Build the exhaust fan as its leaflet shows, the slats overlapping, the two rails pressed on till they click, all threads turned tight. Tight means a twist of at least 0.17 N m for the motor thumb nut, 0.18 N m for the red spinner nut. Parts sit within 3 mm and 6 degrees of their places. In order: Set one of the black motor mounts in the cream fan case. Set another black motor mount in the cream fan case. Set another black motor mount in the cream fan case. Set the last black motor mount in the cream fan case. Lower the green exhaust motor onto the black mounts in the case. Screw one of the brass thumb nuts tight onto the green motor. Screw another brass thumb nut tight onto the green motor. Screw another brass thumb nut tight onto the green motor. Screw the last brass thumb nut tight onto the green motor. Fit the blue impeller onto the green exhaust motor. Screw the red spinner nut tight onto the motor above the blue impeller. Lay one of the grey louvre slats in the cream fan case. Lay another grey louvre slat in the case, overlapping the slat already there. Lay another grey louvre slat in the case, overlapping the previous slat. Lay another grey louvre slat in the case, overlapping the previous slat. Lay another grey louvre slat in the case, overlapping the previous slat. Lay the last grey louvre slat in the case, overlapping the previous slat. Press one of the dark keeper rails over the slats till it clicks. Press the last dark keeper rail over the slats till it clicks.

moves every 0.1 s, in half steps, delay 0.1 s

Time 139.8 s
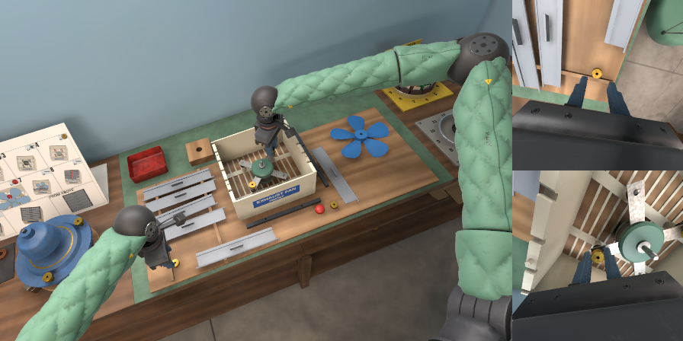C554 R491703414500600500453500412023e614618399 L416703325500600500534500406037e383628203

hold
R499496497500516500500
R499496497500536500500
R499496497500568500500
R499496497500596500500e478488499
R499496497502608501500
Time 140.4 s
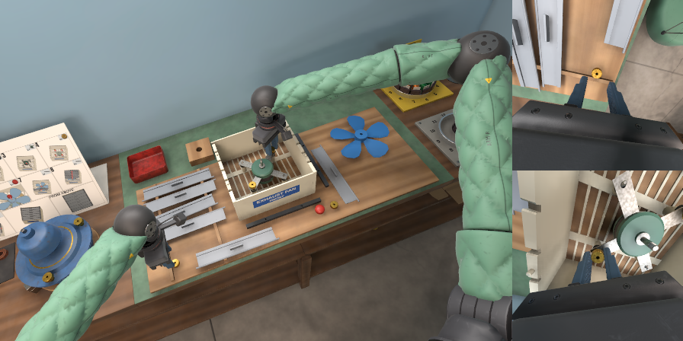C554 R491703414500600500430500428023e613616398 L416703325500600500534500406037e383628203

R499496497502612501500
R499496497500614500500e478482496
R499496497500610500500
R499496497502610501500
R498496499502612501500e474478495
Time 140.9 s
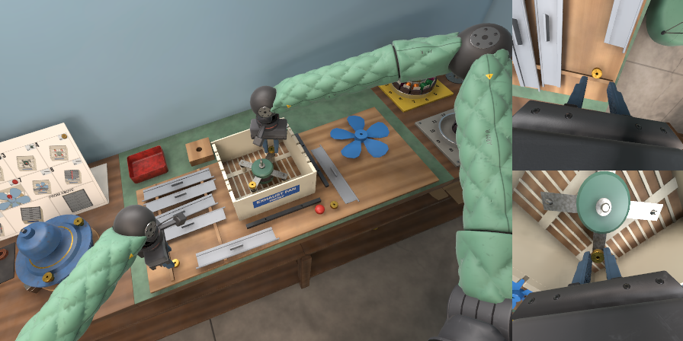C554 R490703414500600500403500522023e611611396 L416703325500600500534500406037e383628203

R498496499502610501500
R498496499502610501500
R498496499502610501500e471476491
R498496499502612501500
R500496500501610503500
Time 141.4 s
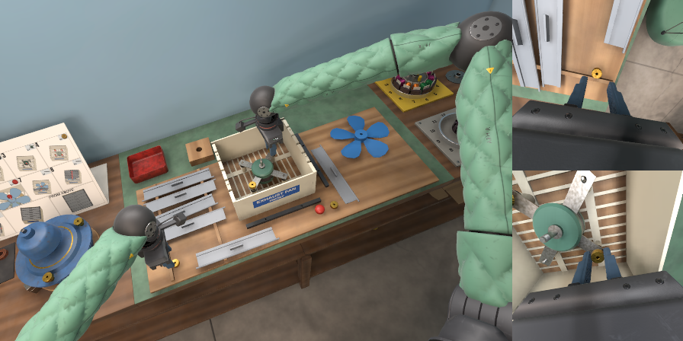C554 R490703414500600500471500596023e607603393 L416703325500600500534500406037e383628203

R500496500502610501500
R500496500502612501500e463468485
R500496500502610501500
R500496500502610501500
R501496498502612501500e455462479
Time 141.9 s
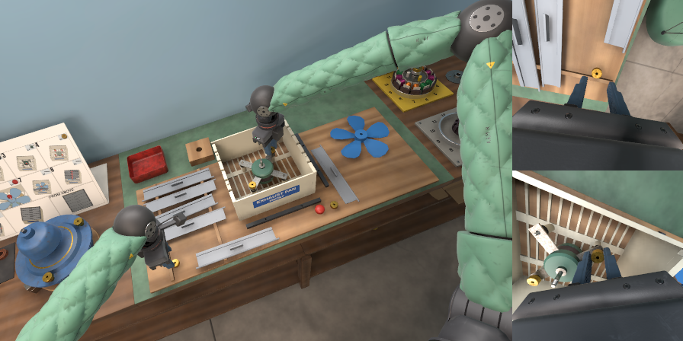C554 R490703415500600500567500574023e602593388 L416703324500600500534500406037e383628203

R501496498502610501500
R501494498500612500500
R501494498500608500500
R501494498502610501500e441462471
R501494498502614501500
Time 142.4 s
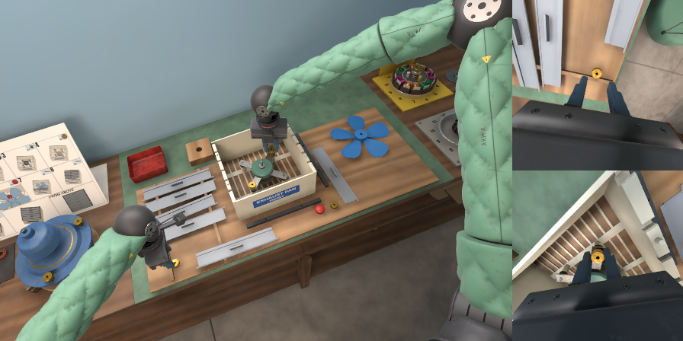C554 R490703415500600500598500479023e593580380 L416703325500600500534500406037e383628203

R501494498500610500500e450478479
R501494498500608500500e473498496
R501494498502602501500e484508506
R501494498502566501500
Re485512509
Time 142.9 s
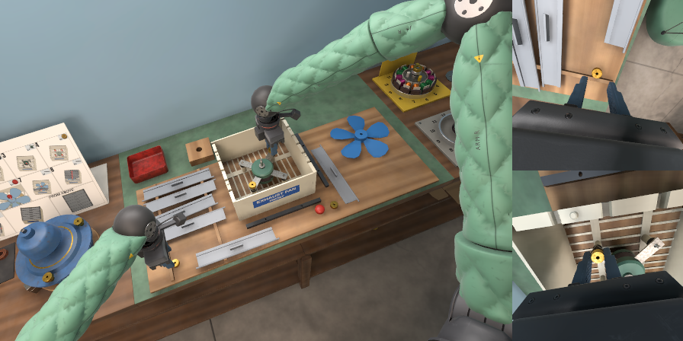C554 R491703415500600500533500406023e586573374 L416703325500600500534500406037e383628203

hold
R501494498500500500500
hold
hold
R502496496500500500500
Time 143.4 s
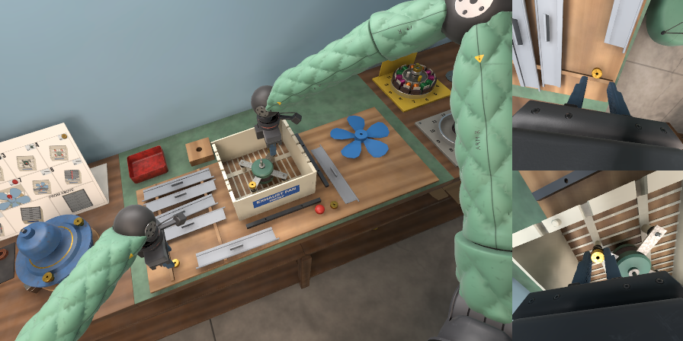C554 R491703415500600500522500402023e586573374 L416703325500600500534500406037e383628203

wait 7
R501496498500500500510
R501496498500500500508
hold
hold
hold
R500496496500490500500e495522520
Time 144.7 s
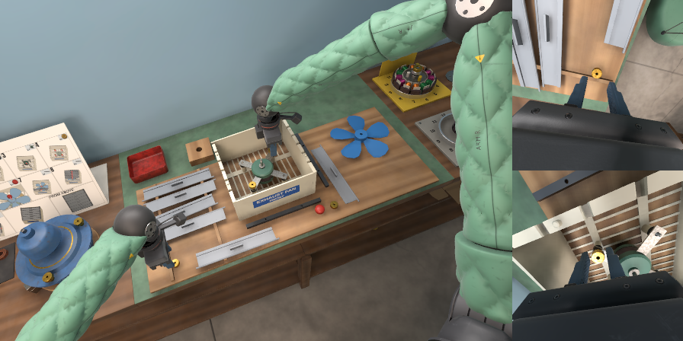C554 R491703415500600500522500402031e586573374 L416703325500600500534500406037e383628203

R497496497501474498500e513540534
R498498499501444498500e525558547
R501498498500412500500
R499496497500396500500
R500496496500390500500e523560541
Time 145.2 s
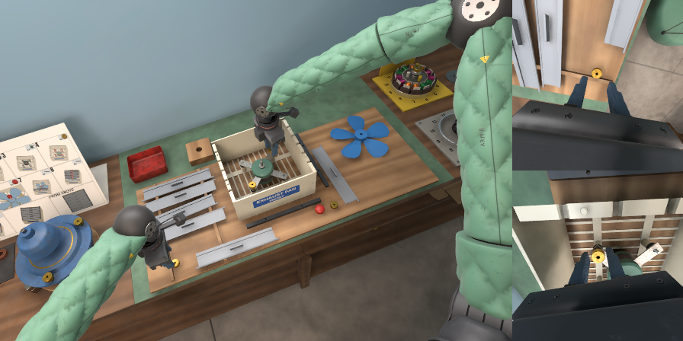C554 R490703415500600500558500419031e594581381 L416703325500600500534500406037e383628203

R500496496500390500500
R501496498500388500500
R501496498500388500500e512552532
R499496497500388500500
R502498496500386500500
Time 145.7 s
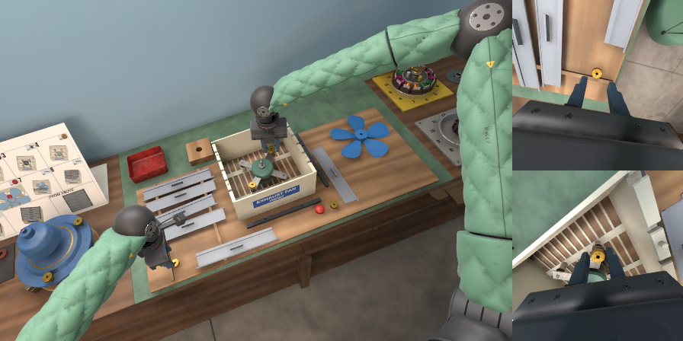C554 R490703415500600500600500508031e603594389 L416703325500600500534500406037e383628203

R500496496500388500500e504546524
R499496497500394500500e497530516
R501496498500394500500
R499496497500396500500
R501498498500394500500
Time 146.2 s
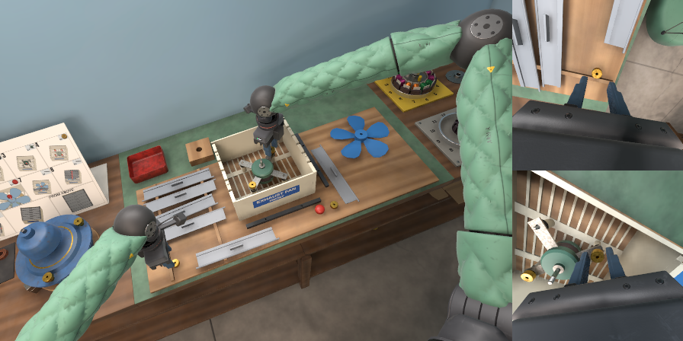C554 R490703415500600500544500590031e607602393 L416703325500600500534500406037e383628203

R501496498500390500500e497536516
R502496496500388500500
R502496496500388500500
R499496497500392500500e491530514
R499496497500388500500
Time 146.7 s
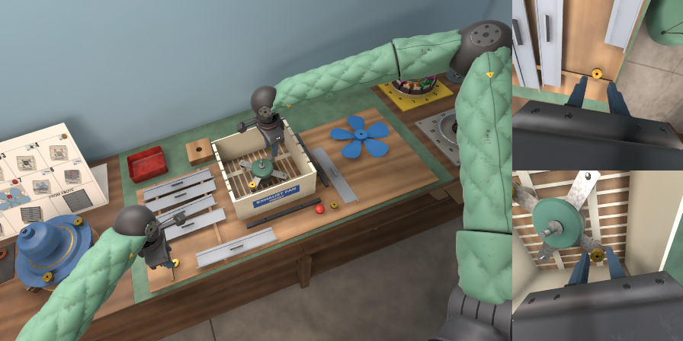C554 R490703415500600500447500585031e611610396 L416703325500600500534500406037e383628203

R501498498500390500500e492528512
R501496498500388500500
R502496496501390498500e491524511
R500496496501388498500
R501498498500390500500e489524510
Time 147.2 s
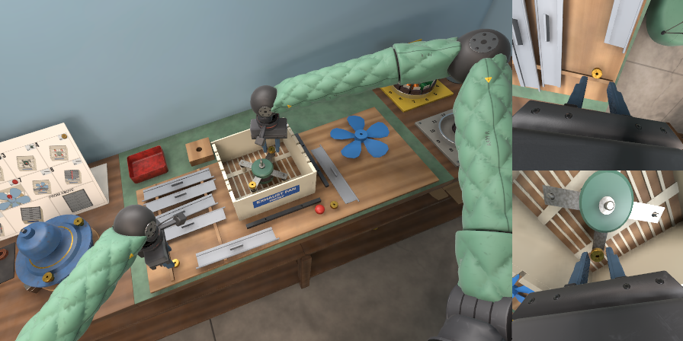C554 R490703415500600500400500496031e613616398 L416703325500600500534500406037e383628203

R501496498500388500500
R502498496500390500500e490522508
R499496497500412500500
R501496498500454500500
hold
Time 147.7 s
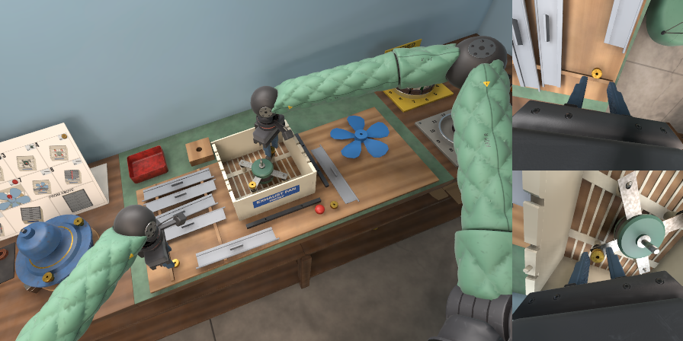C554 R490703415500600500448500415031e614621399 L416703325500600500534500406037e383629203

hold
hold
R499496497500516500469e480488500
R499496497500536500500e474470495
R501494498500568500500
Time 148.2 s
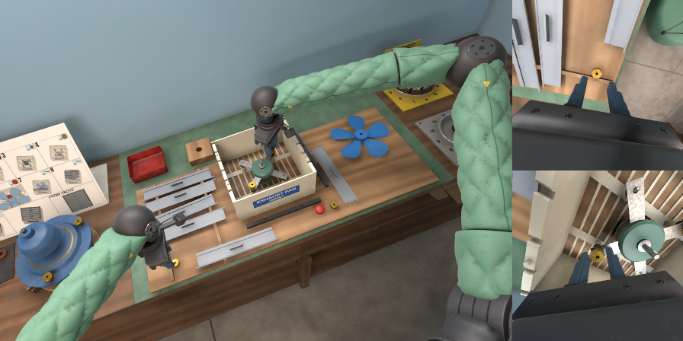C554 R490703415500600500449500414023e614620399 L416703325500600500534500406037e383628203

R501494498500596500500
R501494498502610501500
R501494498502612501500e476480495
R499494497500612500500
R501494498500614500500e474480495
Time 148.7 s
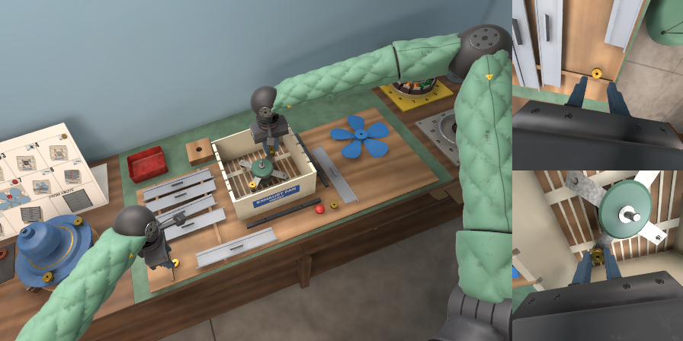C554 R490703415500600500402500481023e611612396 L416703325500600500534500406037e383628203

R501494498502610501500
R501494498502612501500
R499494497500610500500e472476494
R499494497500610500500
R499494497502608501500e476486495
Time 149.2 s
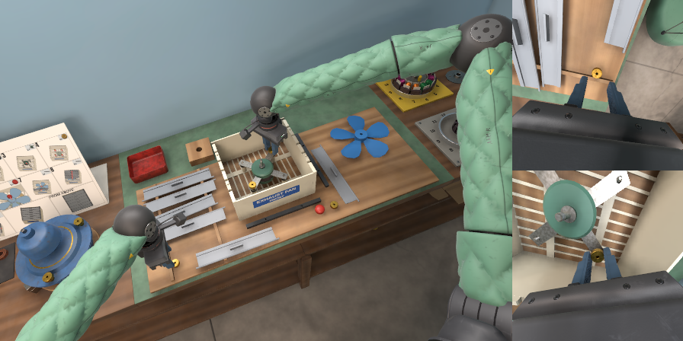C554 R490703415500600500434500575023e608605394 L416703324500600500534500406037e383628203

R501494498502604501500e479492497
R501494498502604501500
R501494498502608501500
R499494497502610501500e464470488
R499494497502612501500
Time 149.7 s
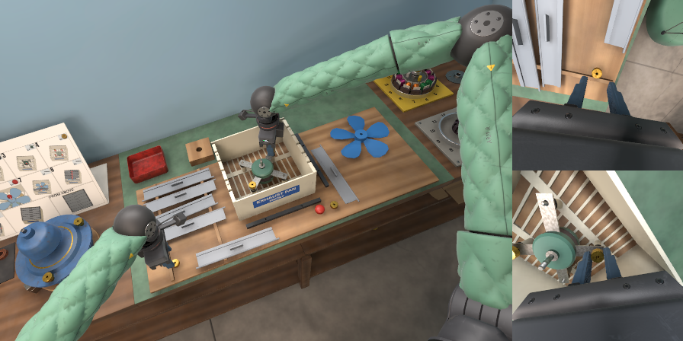C554 R490703415500600500528500596023e605598390 L416702325500600500534500406037e383628203

R501494498502610501500
R501494498502612501500
R501494498500614500500e451462477
R501494498500612500500
R501494498500610500500
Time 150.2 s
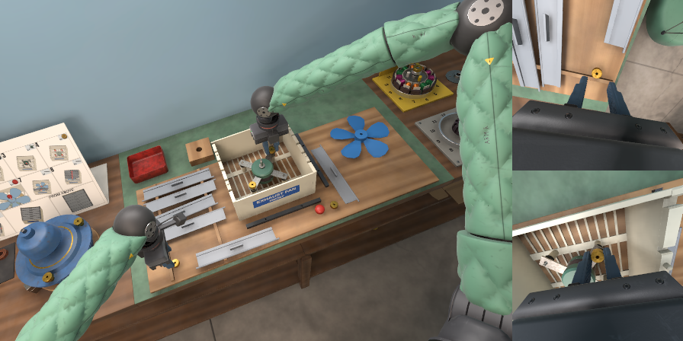C554 R490704414500600500597500523023e598586384 L416703324500600500534500406037e383628203

R501494498500612500500e439460470
R501494498501610498500
R501494498501610498500e445474475
R501494498501610498500e466494493
R501494498500608500500e480506504
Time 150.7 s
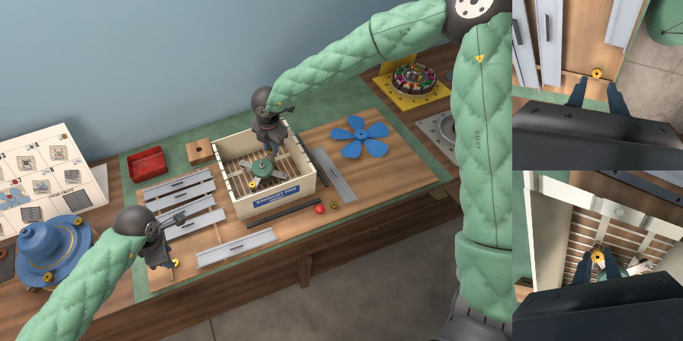C554 R490704414500600500570500428023e587574375 L416703324500600500534500406037e383628203

R501494498500576500500e483510508
hold
R501492498501506498500
hold
hold
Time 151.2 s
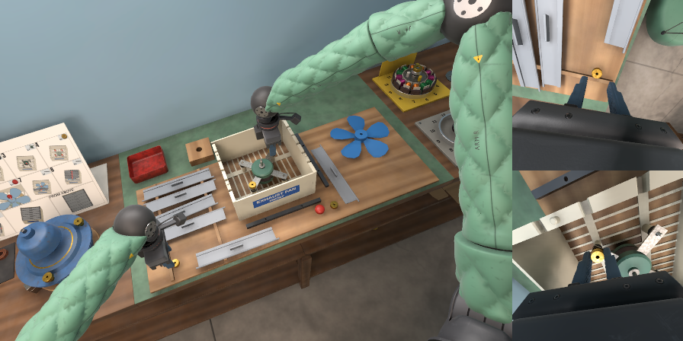C554 R490704415500600500523500403023e586573374 L416703325500600500534500406037e383628203

R501494498500484500510e509532528
R501494498500464500508e529552546
R501496498500432500500
R501498498500404500500e527562546
R499498497500392500500
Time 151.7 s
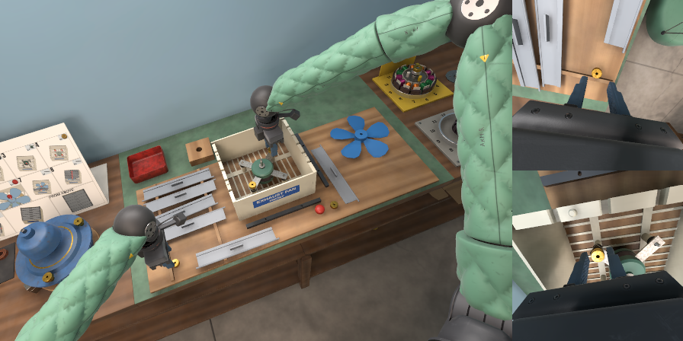C554 R490703415500600500549500413031e593580380 L416702325500600500534500406037e383628203

R500498496500388500500
R500494496500388500500e518556537
R502496496500390500500
R501498498500388500500
R501498498500390500500e505550527
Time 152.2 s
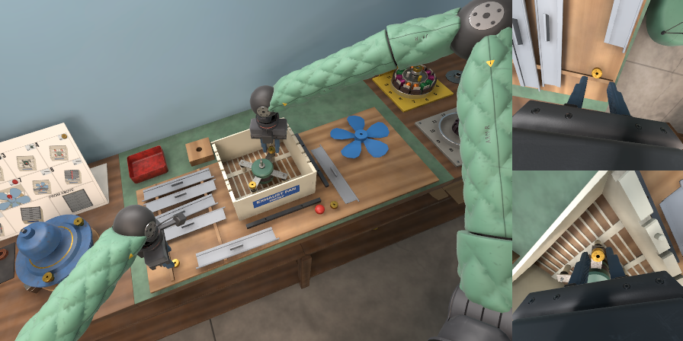C554 R490703415500600500600500498031e603593388 L416702324500600500534500406037e383628203

R501496498500390500500
R502496496500390500500
R500496496500394500500
R500496496502396501500
R501496498500396500500
